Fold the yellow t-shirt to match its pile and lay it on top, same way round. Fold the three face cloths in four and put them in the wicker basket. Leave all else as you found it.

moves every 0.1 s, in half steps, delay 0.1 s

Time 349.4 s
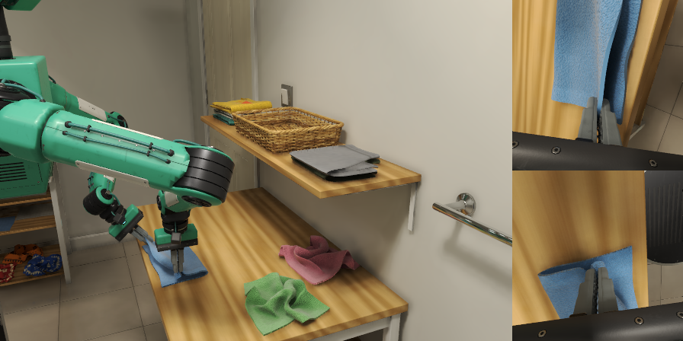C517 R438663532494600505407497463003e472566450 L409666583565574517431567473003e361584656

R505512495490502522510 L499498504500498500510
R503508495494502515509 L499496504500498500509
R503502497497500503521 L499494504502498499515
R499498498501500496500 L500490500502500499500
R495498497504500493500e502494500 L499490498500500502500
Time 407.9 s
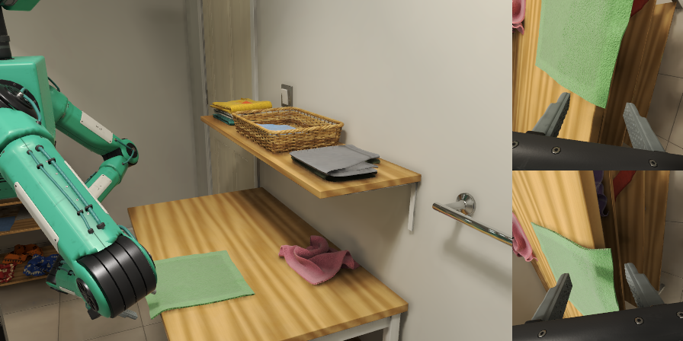C517 R425664494562566543438574476068e443590403 L404663550574566511438574475068e375604633

R503518503 L501518502e479510503
R509536504500500500503 L505536505500500500503e464518505
R515538506 L508538508e472512505
R519528505 L516528510500500498504
R529518509 L526518513
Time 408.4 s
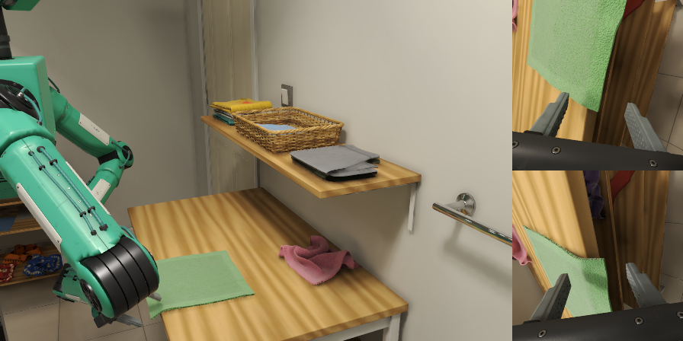C517 R427670495562566543437574476071e443592405 L406670551574566511438574475072e370607634

R534510513 L533510515
R537504515 L537504515
R535498517498500500497 L535500515500500502496e516480510
R520488509 L520490509e514482510
R503480503 L503480503498500500492e506488508
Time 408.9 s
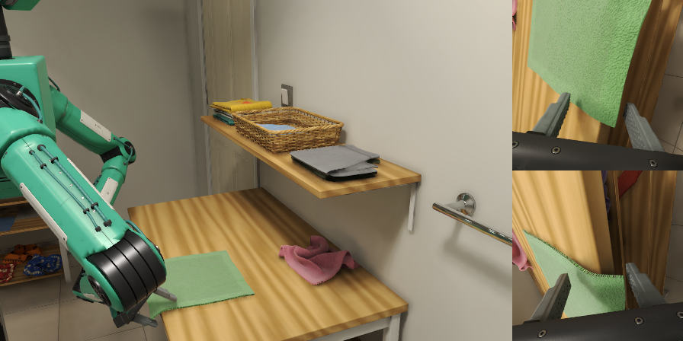C517 R437672499562566542438574475068e445590406 L415672555574566511437574476068e372604636

R494476499502500499492 L494476499
R492478498502500499476 L492478498500500498484
R493484496500500500500 L492484498
R492486498500500500486e506494501 L492488498500500500486
R488496497 L489498495
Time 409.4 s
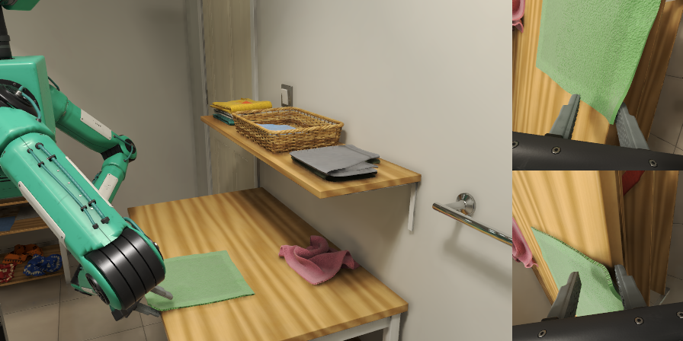C517 R435668498561566543437574475035e446588405 L414667555574566510437574475036e372602637

R490504498500500498488 L491502496500500500488
R488510497 L488508497
R488510497500500500492 L488508497500500498491
R491508496 L490508498
R493506496500500500497 L490508498
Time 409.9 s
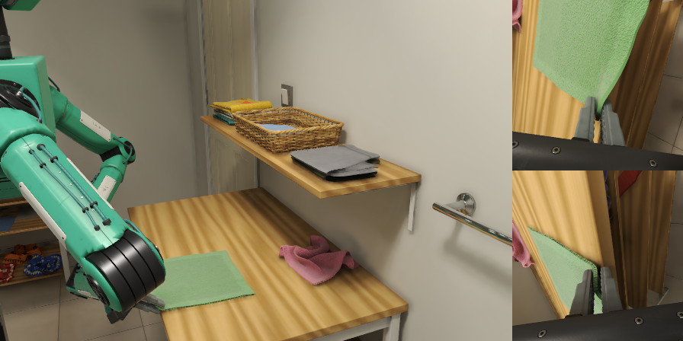C517 R433669497562566543438574476010e445589405 L412668554575566510438574475008e371604636

R494502499
R496500501500500500505
hold
R498498500498500500495 L498500500500500500495
hold
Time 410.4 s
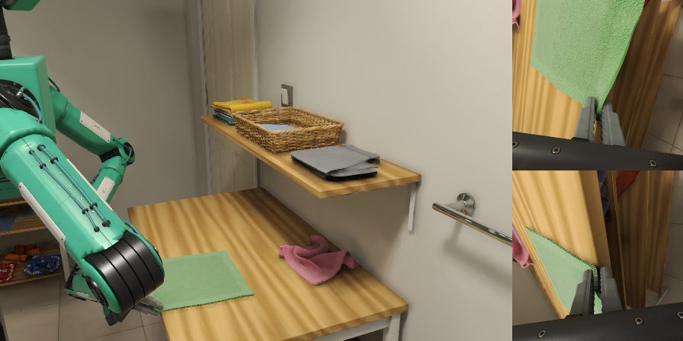C517 R432670497562566543437574476008e445590405 L411669554575566510438574475007e371605636

hold
hold
hold
R500500502500500500490
hold
R498498500
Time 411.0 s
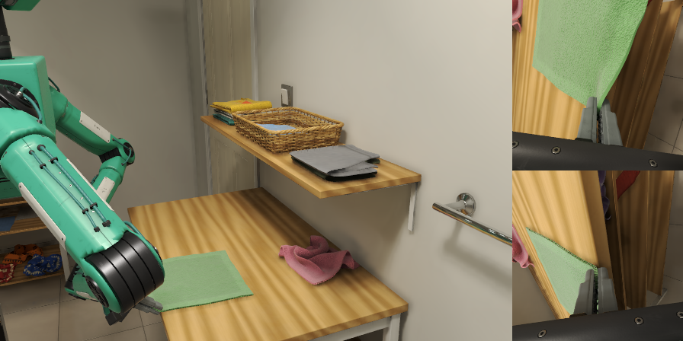C517 R433670497562566543438574475003e445590405 L411669554575565511439575475004e371605636

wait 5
R498500500
hold
hold
R498482493498500508500 L495486497497500512500
R497466487494500517500 L494468492493500519500e516478512
R496458484491500520500 L493460488490500522500
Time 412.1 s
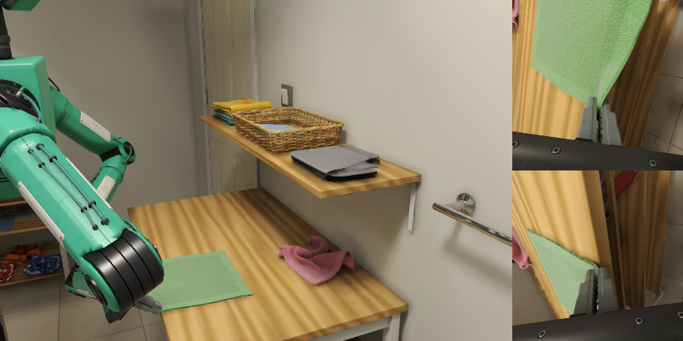C517 R432668496559569542435571475003e445589404 L410667553572569510435571474003e371604636

R491458485490500522500 L493460486490500522500
R489458485492500523500 L491458487490500522500
R489458485492500525500e513446481 L489458487490500524500
R491460485490500524500 L491460487490500524500
R495462488490500524500 L494462490490500524500
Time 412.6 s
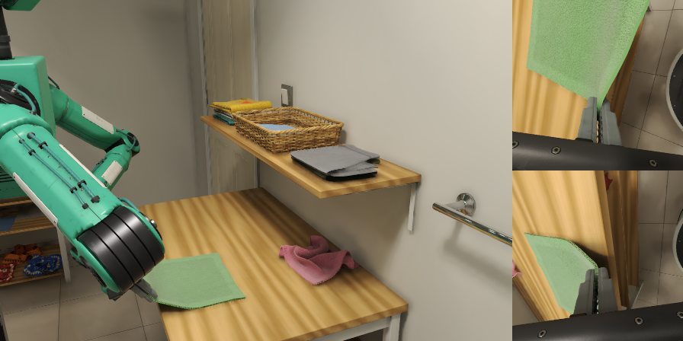C517 R431657492543583536422554469003e448576397 L408656549555583503421553469003e375598639

R498464493490502524500 L497462495490500524500
R497464495490502524500 L497462495490500524500
R499464496490500524500 L501464496490500524500e521464514
R500466498492500523500 L502468499492500523500
R502478500494500515500 L500480500494500515500
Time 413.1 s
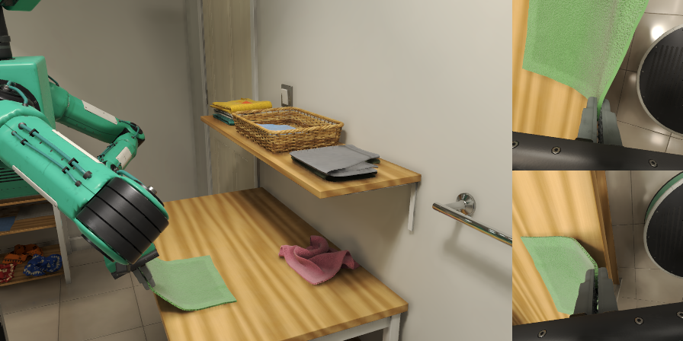C517 R430647490523593528412532465003e450563394 L408647548536593495412532465003e379591642

L498492500
hold
hold
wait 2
L498500501
L498502501
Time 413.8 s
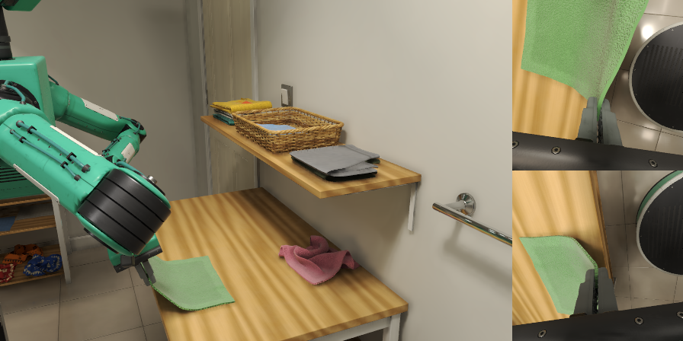C517 R431646490519595526411528465003e451560394 L409645548531595493411527465003e381588643

hold
hold
hold
R510490502495500511500 L511488505498500510500
R521480505491500520500 L527480509493500519500
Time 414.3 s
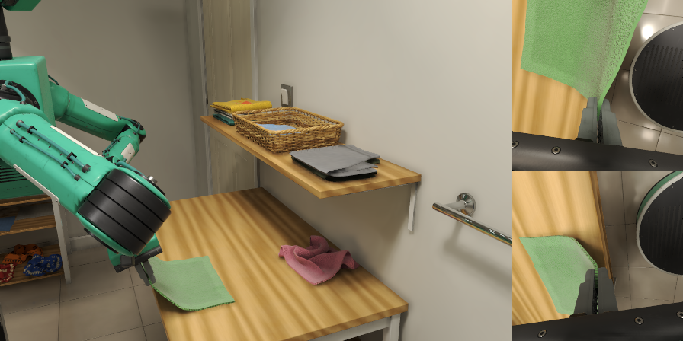C517 R431646490518595526410527464003e451560394 L409646548531595493410526465003e380588644

R531480510490502524500e523454514 L536480511490500524500
R534486511492502523500e521460522 L536488511490500524500
R538492512493500521500e519470521 L538494512491500520500
R540498512491500518500e520482526 L542500515491500518500
R542502515491500518500e523484531 L544504515491500518500
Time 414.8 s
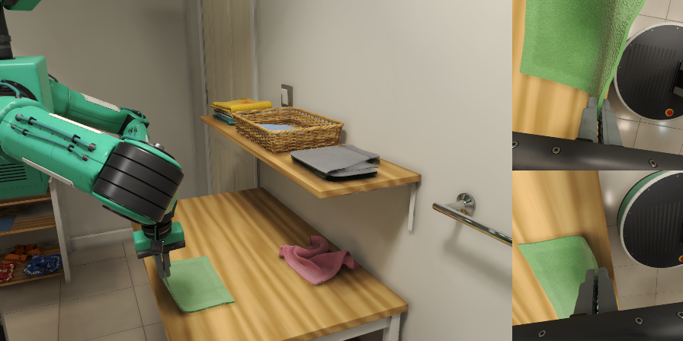C517 R440643492498598518407505463003e456551398 L419642551511598486407505463003e383580646

R546504515493500519500e523484532 L544504515493500519500
R546508515493500519500 L544506515493500519500
R542510513493500519500 L542510515491500518500
R540512512491500518500 L542514513491500518500
R540516512491500518500 L540518512491500518500
